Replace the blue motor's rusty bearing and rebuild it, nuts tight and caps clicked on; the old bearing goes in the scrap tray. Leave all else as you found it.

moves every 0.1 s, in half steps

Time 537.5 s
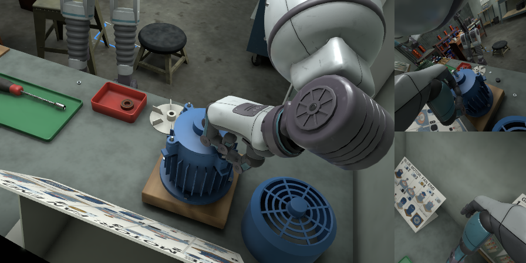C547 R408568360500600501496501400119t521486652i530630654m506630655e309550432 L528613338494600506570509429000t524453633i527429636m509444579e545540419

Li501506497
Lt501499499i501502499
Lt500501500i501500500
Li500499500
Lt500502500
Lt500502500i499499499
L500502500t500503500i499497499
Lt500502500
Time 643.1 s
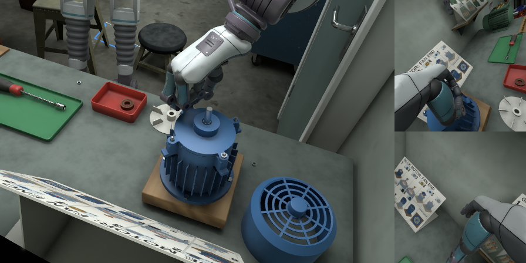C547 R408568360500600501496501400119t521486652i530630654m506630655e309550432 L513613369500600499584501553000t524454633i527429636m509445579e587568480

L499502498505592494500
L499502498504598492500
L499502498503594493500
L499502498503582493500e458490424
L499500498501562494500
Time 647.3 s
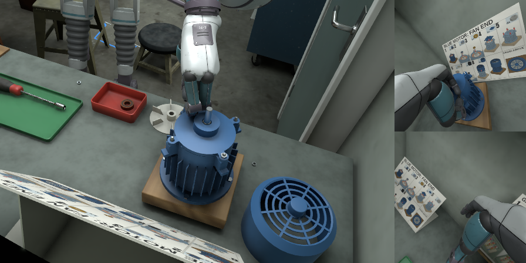C547 R408568360500600501496501400119t521486652i530630654m506630655e309550432 L513613369501600492482508598002t524458633i527426636m509446593e577589488

Lt500497500i500504500
Lt500495500i501505500
Li501506500
Lt500496500i500500499
L498502501t500501500i500502499
Lt501498498i501505497m500500499
Lm500500497
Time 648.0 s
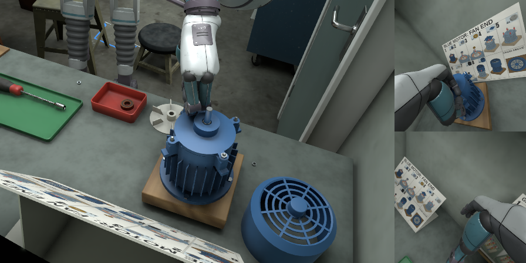C547 R408568360500600501496501400119t521486652i530630654m506630655e309550432 L513613369502600492482508598000t524454633i527429636m509446592e577589488

Lt500497498i501506497m500500496
Li501506497m500500496
Lt500496498i501507497m500500496
L498500501500504500500m500500496
L498500501500510500500t501495498m500500496
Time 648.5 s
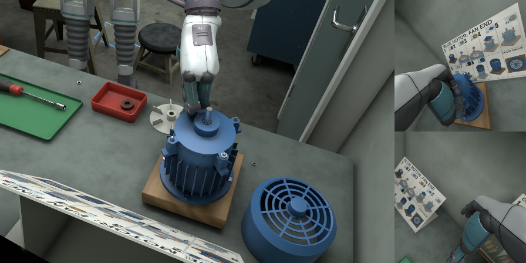C547 R408568360500600501496501400119t521486652i530630654m506630655e309550432 L513613369501600492484508598000t524454633i527429636m509446586e577589488

L501500502501532502500i502508496m500500496
L500502500503564500500
L502502499504584499500t501493497i502509495m500499497
L502502499506584501500e545420494
L503500498504578502500
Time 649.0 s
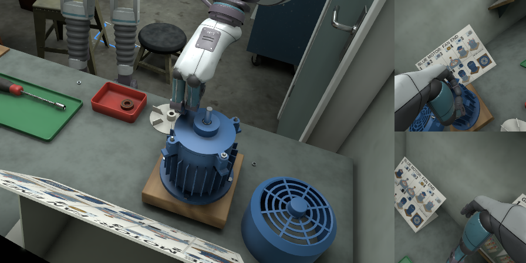C547 R408568360500600501496501400119t521486652i530630654m506630655e309550432 L513613369499600496545504589000t524454633i528429636m509445581e587574489

L503500498506576501500m500499498
L500500497504578499500
L500502497503580498500
L500502497505584496500
L500502497505594494500
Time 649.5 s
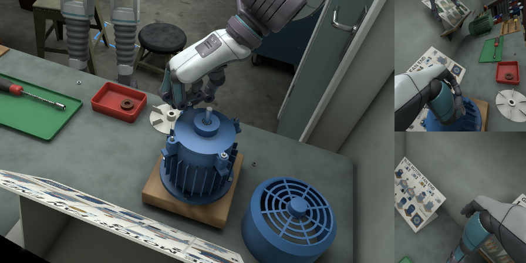C547 R408568360500600501496501400119t521486652i530630654m506630655e309550432 L513613369501600500594499534000t524454633i528429636m509444579e584572477

L498502497504600492500
L499502498501596492500
L497500500501586494500e458488424
L499500498501564494500
L500500500502544496500
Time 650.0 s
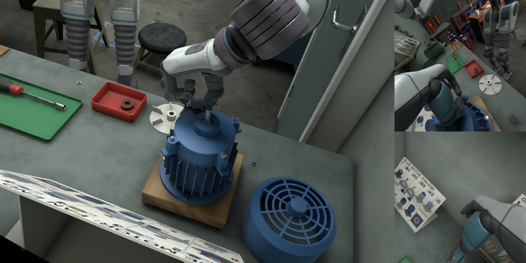C547 R408568360500600501496501400119t521486652i530630654m506630655e309550432 L513613369506600497592494461000t524454633i528429636m509444579e573572458

L500500500500524497500
Lt501494497i500508496m500500499
Lt502493497
Lt502492496i501509496
Lt501494497i501507497
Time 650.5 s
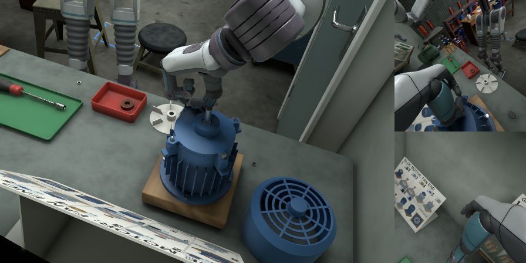C547 R408568360500600501496501400119t521486652i530630654m506630655e309550432 L513613369506600497589493455000t524454633i527429636m509444578e571572455

Lt500498499i500502499
Lt500501500i500499500
hold
Lt500502500i500498500
Lt500502500
L500502500t500503500i500497500
Lt500502500
Lm500501505
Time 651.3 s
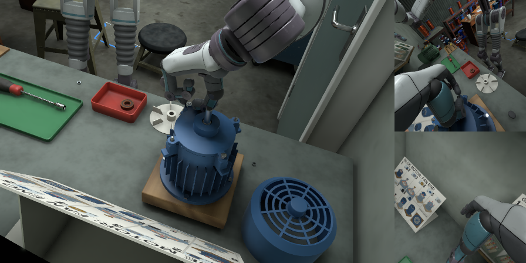C547 R408568360500600501496501400119t521486652i530630654m506630655e309550432 L513613368506600497589493455002t524458633i527426636m509444578e571572455

Lm500501507
Li500500499m500500507
L500500500500494500500m500500508
L500500500501480502500m499500507
L502496499502448503500m499501506
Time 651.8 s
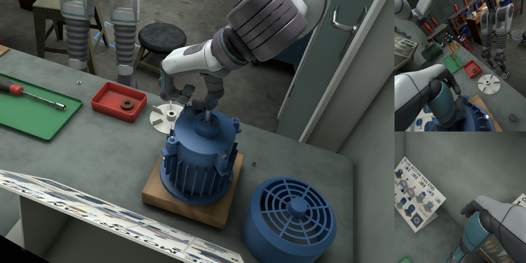C547 R408568360500600501496501400119t521486652i530630654m506630655e309550432 L512613368506600498594494466002t524458633i527426635m508445591e572572457

L504492499501416504500
L506492501497400507500e560490587
L505496504497398510500e562482596
L502498503495406511500
L501498502493416507500
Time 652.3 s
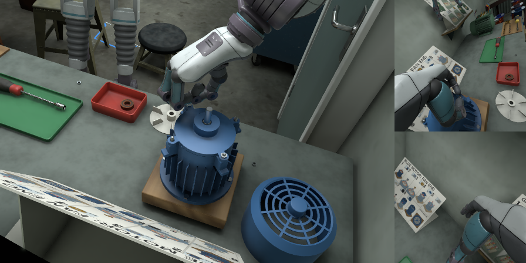C547 R408567360500600500496500400119t521486652i530630654m506630655e309550432 L513612368500600501586499551002t524458633i527425635m508446593e585569476

L500502503492422506500
L498500504492424506500e519504558
L498498504494424505500e489558550
L498502504492422503500e459602542
L500504503493420500500e450602526
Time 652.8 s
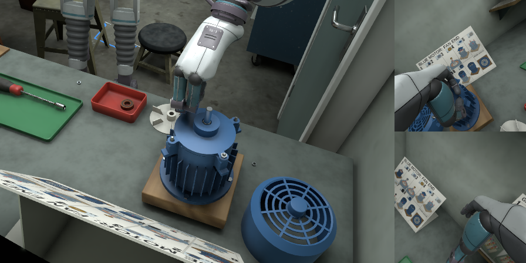C547 R408568360500600501496501400119t521486652i530630654m506630655e309550432 L513612369497600495531506595002t524458633i527425635m508446593e585578490

L500504503494418499500
L497504502495428496500
L496504501496446495500
L498506501499468496500
hold
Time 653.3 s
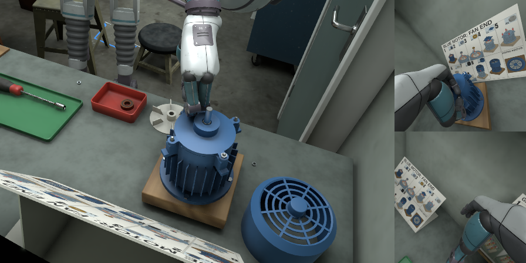C547 R408568360500600501496501400119t521486652i530630654m506630655e309550432 L513613369501600492482508598002t524458633i527425635m508446593e574594489

L500500500
hold
hold
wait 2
Lt500498500i500502500
Lt500495500i500505500
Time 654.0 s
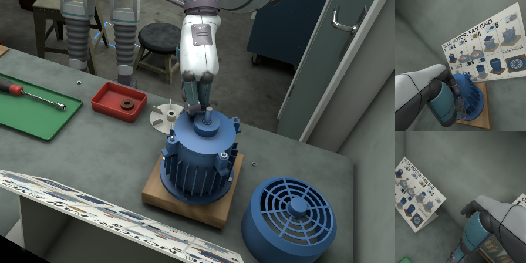C547 R408568360500600501496501400119t521486652i530630654m506630655e309550432 L513613369502600492482508598001t524457633i527426635m508446593e574594489

hold
Lt500496500i500505500
L500500500500506500500t500496500i500500499
L501500502500518500500t500500499i500502499
L502502499503550500500t501497497i501505497m500500498
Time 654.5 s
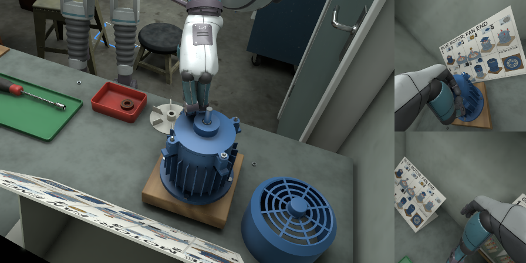C547 R408568360500600501496501400119t521486652i530630654m506630655e309550432 L513613369501600492493508599000t524453633i527428636m508446593e575593490

L503502498504580502500t501495496i502509496m501501496
L505500496504588502500t501493497
L503500498504584502500m500500496e539428486
L503500498506580501500m500500496
L502500496504580499500t501493496m500500496
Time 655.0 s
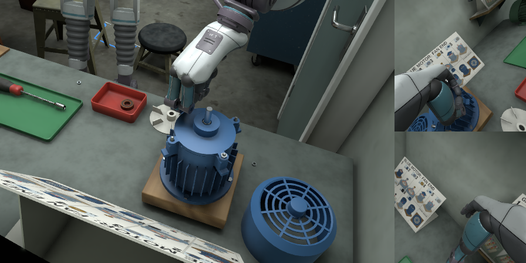C547 R408568360500600501496501400119t521486652i530630654m506630655e309551432 L513613369499600498565503576000t525454633i528429636m509447586e586575487

L502500496506580498500m500500496
L502500496505582496500
L500500497504592495500m500500496
L499500496504602492500
L498500497503600493500e452492406
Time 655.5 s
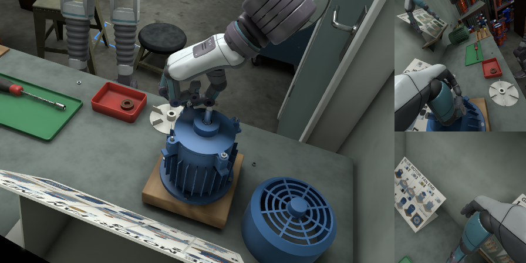C547 R408568360500600501496501400119t521486652i530630654m506630655e309550432 L513613369504600499600496501000t525454633i528429636m509447581e578576469

L499500498501588494500m500499498
L499500498501568494500
L499500498501548494500
L500500497502528496500t500492496m500498499
hold
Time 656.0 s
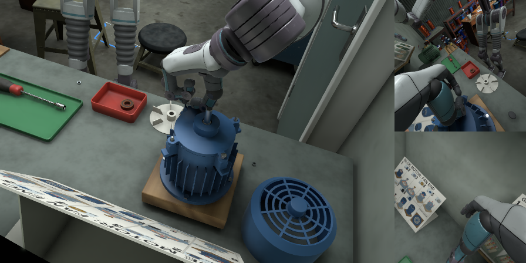C547 R408568360500600501496501400119t521486652i530630654m506630655e309550432 L513613369506600497589493455000t525454633i528429636m509445579e570574456

hold
Lt500493497i501507497
Lt500497499i500503499
Lt500501500i500499500
hold
L500502500t500502500
Lt500502500i500499500
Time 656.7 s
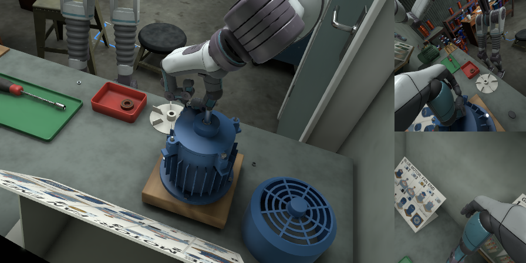C547 R408568360500600501496501400119t521486652i530630654m506630655e309550432 L513613368506600497589493455000t525455633i528428636m509444578e570574455

Lt500503500i500497500
hold
Lm500501504
Lt499500500i499500500m500500507
Lt499500500m500500507
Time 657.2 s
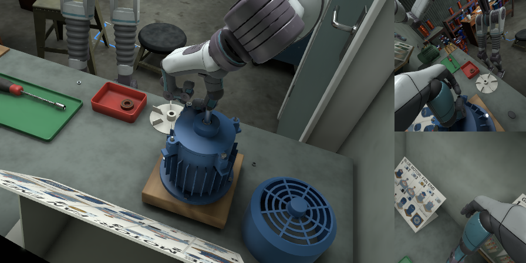C547 R408568360500600501496501400119t521486652i530630654m506630655e309550432 L513614369507600497589493455002t525458633i527425636m509444584e570574455

L500500500500494500500m500500507
L500500500500486500500m500501506
L502496499500456503500m500501506
L503490498499420506500e544496564
L506492501499400508500e558492587
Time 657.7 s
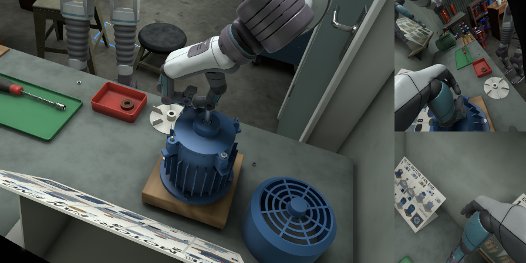C547 R408568360500600501496501400119t521486652i530630654m506630655e309550432 L513612368506600500600494496002t524458633i527426636m509445592e575574462

L505494504497394510500m500500501
L502500503495400511500
L501498502494412509500
L500498503493420507500
L497500502492420506500e516512560
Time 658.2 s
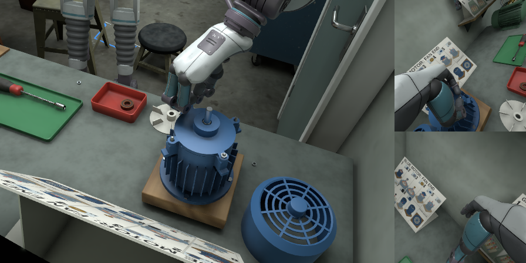C547 R408568360500600501496501400119t521486652i530630654m506630655e309550432 L513612369499600499568502573002t524458633i527426636m509446593e587570483

L497498502491420504500e480570551
L498500504492420503500e456600542
L501502504493418500500
L500504503493418497500
L497506502496430498500
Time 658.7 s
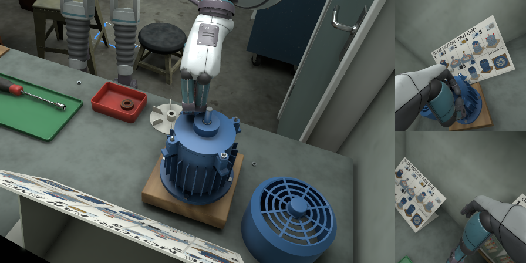C547 R408568360500600501496501400119t521486652i530630654m506630655e309550432 L513613369499600493501507600002t524458633i527426636m509446593e578590492

L496504501498448497500
L497502500498470497500
hold
L500500500500498497500
L500500500
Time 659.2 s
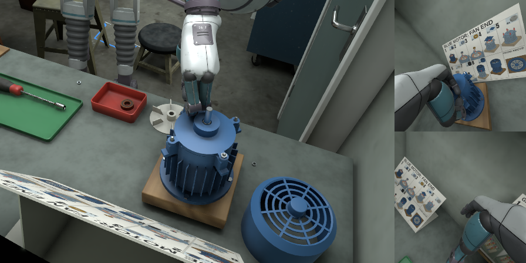C547 R408568360500600501496501400119t521486652i530630654m506630655e309550432 L513613369501600491482509598002t524458633i527426636m509446593e572596489

Lt500499500i500501500
Lt500496500i500504500
Lt500495500i501505500
Li501505500
Lt500496500i500500499
Lt500500499i500502499
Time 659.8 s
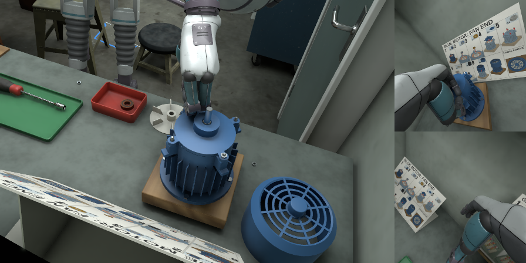C547 R408568360500600501496501400119t521486652i530630654m506630655e309550432 L513613369501600492482508598000t524453634i527428636m509445593e572596489

Lt501498498i501505497m500500498
Lt501495497i502509496m500501496
Lt501493496i502510495
Lm500500496
Lm500500496
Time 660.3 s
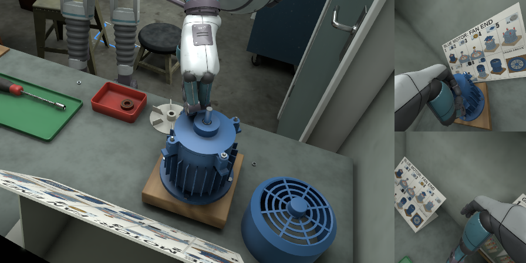C547 R408568360500600501496501400119t521486652i530630654m506630655e309550432 L513613369501600492482508598000t524453633i528429636m509446588e572596489

L500502500500506500500m500500496
L500500500500512500500m500500496
L500502500503538500500
L502502499504574499500m500500496
L504502499503588500500
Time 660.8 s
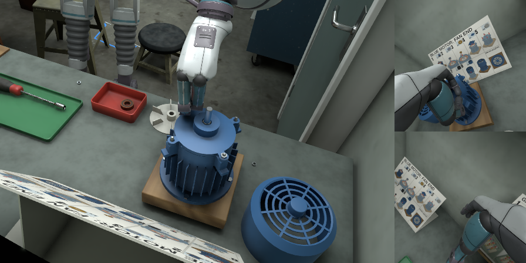C547 R408568360500600501496501400119t521486652i530630654m506630655e309550432 L513613369500600494521506598000t524454633i528429636m509446582e579589491

L503502498504586502500t502493497m500499497
L503502498506584501500
L502502496506582498500
L502502496506582498500m500499499
L502502496505586496500
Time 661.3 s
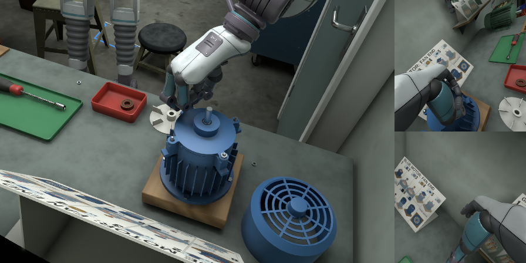C547 R408568360500600501496501400119t521486652i530630654m506630655e309550432 L513613369500600499584501555000t524454633i528429636m509444579e583577483

L500502497504594495500
L499502498504602492500
L499502498503600493500e455490407
L499502498503590493500
L499502498501570494500
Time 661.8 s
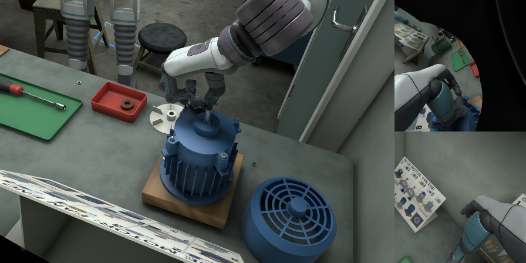C547 R408568360500600501496501400119t521486652i530630654m506630655e309550432 L512613369505600498596495472000t524454633i528430636m509444579e573576461

L500502497501550494500
L502500499500528497500
hold
L502502499502502499500
hold
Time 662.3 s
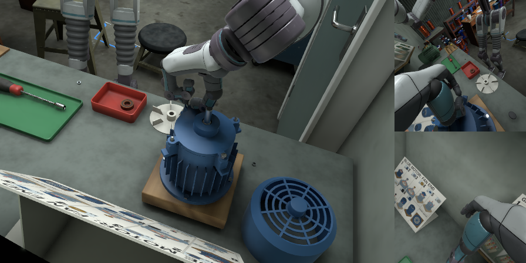C547 R408568360500600501496501400119t521486652i530630654m506630655e309550432 L512613369506600497589493455000t524454633i528430636m509444579e569575456

Li501507496
Lt500497498i500503498
Lt500501500i500499500
hold
Li500499500
Lt500502500i500499500
Lt500503500i500498500
Li500497500
Li500498500
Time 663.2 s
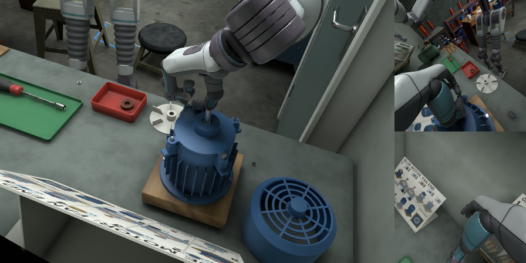C547 R408568360500600501496501400119t521486652i530630654m506630655e309550432 L513614368506600497589493455001t524457633i527427636m509444579e569575455

L500500500500496500500m500501506
L500500500500488500500i499500500m500502509
L502496499501460502500m500502509e525496531
L502492499501424504500m500500507
L504492502500402507500m500500505
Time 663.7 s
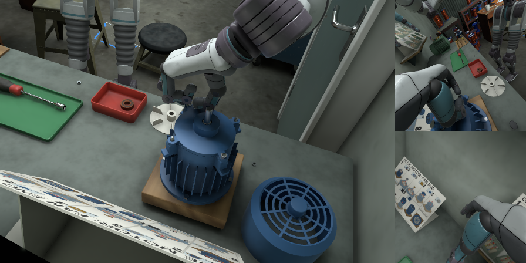C547 R408568360500600501496501400119t521486652i530630654m506630655e309550432 L513613368506600500599494485002t524458633i527426635m509446589e574575461

L505496504497394510500
L504498502494398509500m500500502
L501498502493408507500
L500500503493416507500
L498500504492418506500e514516564
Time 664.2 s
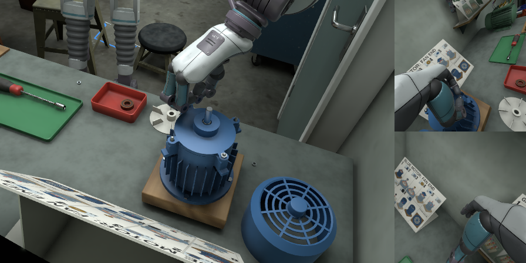C547 R408568360500600501496501400119t521486652i530630654m506630655e309550432 L513612369499600500574501568002t524458633i527426635m509446593e586572483

L498500504491418504500e478572555
L498502504492416503500e462588542
L500504503493416500500
L498502501493418497500
L497506502496432498500
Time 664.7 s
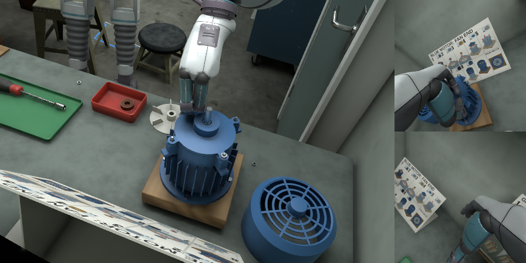C547 R408568360500600501496501400119t521486652i530630654m506630655e309550432 L513612369499600493506507600002t524458633i527426635m509446593e578590491

L496506501496450498500
L497502500498472497500
hold
hold
L501502502
